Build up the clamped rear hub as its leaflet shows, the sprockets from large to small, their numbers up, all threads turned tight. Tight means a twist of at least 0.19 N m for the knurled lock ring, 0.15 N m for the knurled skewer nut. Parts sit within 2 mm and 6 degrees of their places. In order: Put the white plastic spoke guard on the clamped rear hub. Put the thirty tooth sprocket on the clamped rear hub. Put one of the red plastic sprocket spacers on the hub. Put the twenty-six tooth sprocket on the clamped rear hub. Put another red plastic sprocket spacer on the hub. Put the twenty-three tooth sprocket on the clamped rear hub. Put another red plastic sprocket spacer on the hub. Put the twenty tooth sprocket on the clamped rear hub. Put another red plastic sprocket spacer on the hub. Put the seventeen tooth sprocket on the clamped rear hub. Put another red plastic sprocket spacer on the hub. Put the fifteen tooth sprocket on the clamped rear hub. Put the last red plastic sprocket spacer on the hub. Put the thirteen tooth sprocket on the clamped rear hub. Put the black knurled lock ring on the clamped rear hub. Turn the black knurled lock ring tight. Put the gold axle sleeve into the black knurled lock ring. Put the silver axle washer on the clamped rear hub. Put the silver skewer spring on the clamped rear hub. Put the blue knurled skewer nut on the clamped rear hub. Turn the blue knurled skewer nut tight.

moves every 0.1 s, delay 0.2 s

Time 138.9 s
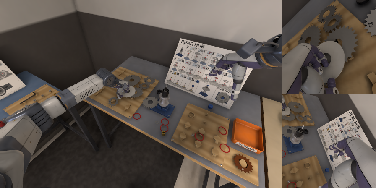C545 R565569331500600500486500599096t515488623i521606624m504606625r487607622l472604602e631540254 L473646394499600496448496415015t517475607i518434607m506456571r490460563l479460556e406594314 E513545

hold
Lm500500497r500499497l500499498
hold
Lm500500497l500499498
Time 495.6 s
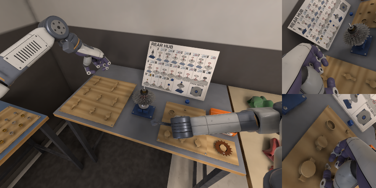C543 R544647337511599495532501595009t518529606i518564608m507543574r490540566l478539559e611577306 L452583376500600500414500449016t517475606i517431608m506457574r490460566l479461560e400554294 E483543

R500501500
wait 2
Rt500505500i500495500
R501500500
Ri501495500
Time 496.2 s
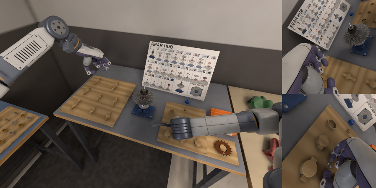C543 R544648337511599496532501595009t518529606i518564608m507543574r490540566l478539559e611578306 L452583376500600500414500449016t517475606i517431608m506457574r490460566l479461560e400554294 E483543

Rt500502500i501495500
Ri501495500
Rt500498499i500499499
Rt500501498i500498498m500500498r500500497l501500498
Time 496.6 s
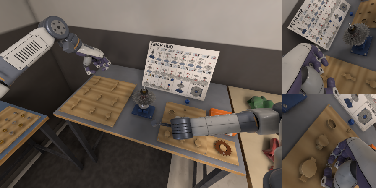C543 R544648337511599496532501595002t518534607i519559608m507543574r490540566l478539559e611578305 L452583376500600500414500449016t517475606i517431608m506457574r490460566l479461560e400554294 E483543

Ri500499498m500500497
Rt500504499i500497499m500500497l501500497
Rm500500497r500500497
Rm500500497l500500498
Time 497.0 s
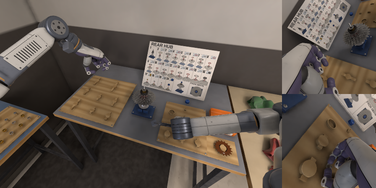C543 R544648337511599496532501595002t518533606i519557607m507543573r490540565l479539558e611578305 L452583376500600500414500449016t517475606i517431608m506457574r490460566l479461560e400554294 E483543

R500499501m500500497r500500497l500500498 L507508501498496498500e500500500
R500496500r499501498l500501498 L520523503495488495500
R500490501m500501498 L531535505492482492500
R500481501 L535540506491480491500
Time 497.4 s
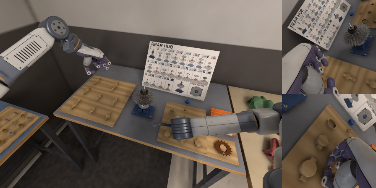C543 R544648337511599496532501595001t517534606i518557608m507543568r491540561l479539555e611578305 L453584376501600499415500448016t517475606i517431608m506457574r490460566l479461560e400554294 E483543

R500475504500499502500 L535540506491479491500
R500472509500498505500 L534539505492479491500
R501469518499496510500 L527531503494484493500
R501465528499494516500 L514515502497492496500
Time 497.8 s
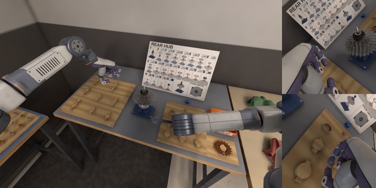C543 R544642337510599496532501595002t517534606i518557608m507544566r490541560l479540554e612575305 L467599378513598489432501427016t517475606i517431608m506457574r490460566l479461560e404562295 E483543

R501461534499493520500
R501459536499492522500
R501459537499491522500
R501459538499491522500
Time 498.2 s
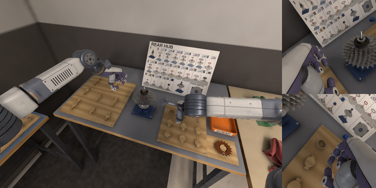C543 R544628347491599495524507597002t517534606i518557608m507544566r490541560l479540554e620566298 L474607379522597485443500418016t517475606i517431608m506457574r490460566l479461560e407566296 E483543

R500460538499492522500 L500501500
R500461537499492522500
R496462536499491524500
R488465532499490526500e495500509
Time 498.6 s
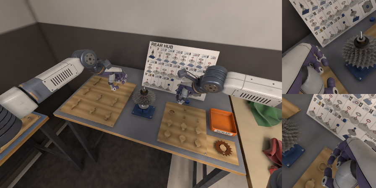C543 R543611362463592490509514599002t517534606i518557608m507544566r490541560l479540554e625559291 L474607379522597486443501418016t517475606i517431608m506457574r490460566l479461560e407566296 E483543

R475472524499490527500e491503515
R462482515499491526500
R453492505499491524500
R449499498499491523500
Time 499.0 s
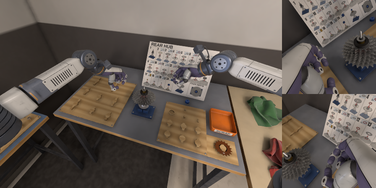C543 R537596375435574483490515598002t517534606i518557608m507544566r490541560l479540554e623559294 L474607379521597486443500418016t517475606i517431608m506457574r490460566l479461560e407566296 E483543

R447503494499492522500 L500499500
R447504493498492521500
R454506494498493519500
R465512496499495514500
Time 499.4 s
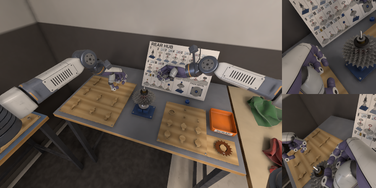C543 R517594375418550473474510596002t517534606i518557608m507544566r490541560l479540554e617567302 L474607379521597486443500418016t517475606i517431608m506457574r490460566l479461560e407566296 E483543

R481513498500498508500
R492508498
hold
hold
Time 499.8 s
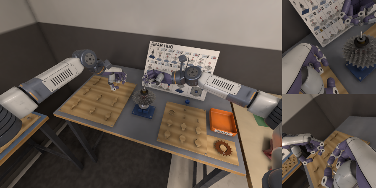C543 R502597373412533466465505594002t517534606i518557608m507544566r490541560l479540554e610578307 L474607379522597485443500418016t517475606i517431608m506457574r490460566l479461560e407566296 E483543

R500500500500500500500
hold
hold
R501502500499500500500
R501504500498500499500
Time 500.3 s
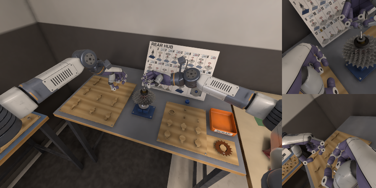C543 R502597373412532466465504594002t517534606i518557608m507544566r490541560l479540554e609579307 L474607379522597485443500418016t517475606i517431608m506457574r490460566l479461560e407566296 E483543

R500504501
R500503501499500500500
R500502500
R500502500
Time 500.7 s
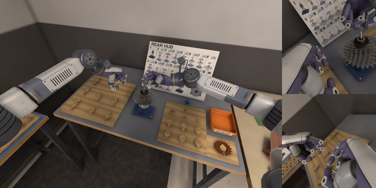C543 R502599374412532465465506594002t517534606i518557608m507544566r490541560l479540554e609579307 L474607379522597486443500418016t517475606i517431608m506457574r490460566l479461560e407566296 E483543

R500501500
hold
hold
R500500499
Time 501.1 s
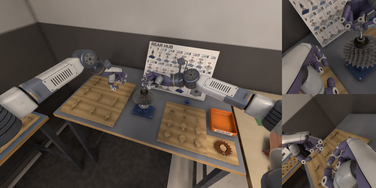C543 R502599374412531465465507594002t517534606i518557608m507544566r490541560l479540554e609580307 L474607379522597486443500418016t517475606i517431608m506457574r490460566l479461560e407566296 E483543

hold
R500501499
R500502500
hold
R500501500
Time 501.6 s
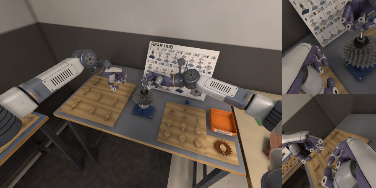C543 R502600373412531465465507594002t517534606i518557608m507544566r490541560l479540554e609580307 L474607379522597486443500418016t517475606i517431608m506457574r490460566l479461560e407566296 E483543

R500501500
R500502500
R500502500
R500502500
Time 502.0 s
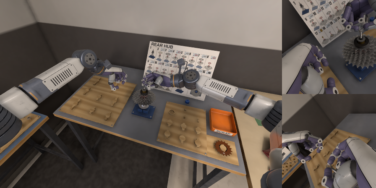C543 R502600373412531465465507594002t517534606i518557608m507544566r490541560l479540554e609580307 L474607379522597486443500418016t517475606i517431608m506457574r490460566l479461560e407566296 E483543

hold
hold
hold
R500501500
R500502500500500499500
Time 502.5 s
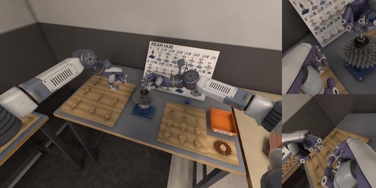C543 R502601373412531465465507594002t517534606i518557608m507544566r490541560l479540554e609581307 L474607379522597486443500418016t517475606i517431608m506457574r490460566l479461560e407566296 E483543

R500503500e499498502
R500503500e500497501
R500504500
R500505500
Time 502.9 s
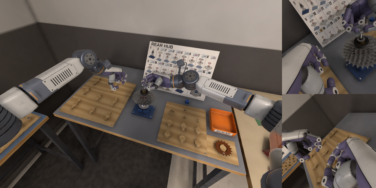C543 R502602373412532465465507594002t517534606i518557608m507544566r490541560l479540554e609580307 L474607379522597486443500418016t517475606i517431608m506457574r490460566l479461560e407566296 E483543

R500506500
R500506500
R500506500
R500506500
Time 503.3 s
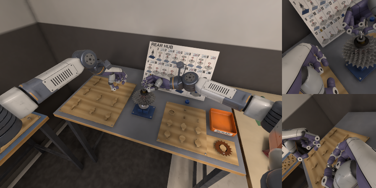C543 R502604373412532465466507594002t517534606i518557608m507544566r490541560l479540554e608581307 L474607379522597486443500418016t517475606i517431608m506457574r490460566l479461560e407566296 E483543

Rt501502499r500501499
R500501500
hold
hold
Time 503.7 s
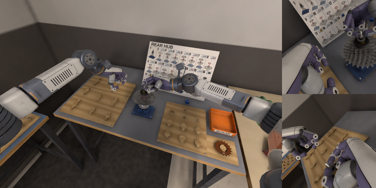C543 R502606373412532465466507594002t518534606i518557608m507544566r490541559l479541554e608582307 L474607379522597485443500418016t517475606i517431608m506457574r490460566l479461560e407566296 E483543

Rt500501499i500498499
Rt499500500i500499500
Rt500498500i500502500
Rt500495501i500504500
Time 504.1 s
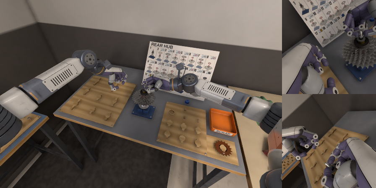C543 R502606373412532465466507594002t518534606i518557608m507544566r490542559l479540554e608582307 L474607379522597486443500418016t517475606i517431608m506457574r490460566l479461560e407566296 E483543

Rt500495501i499505499
Rt500497500i499505500m500500501r500500501l500500501
Rt500500499m500499504r500500502l500499502
Rm500500506l501498503
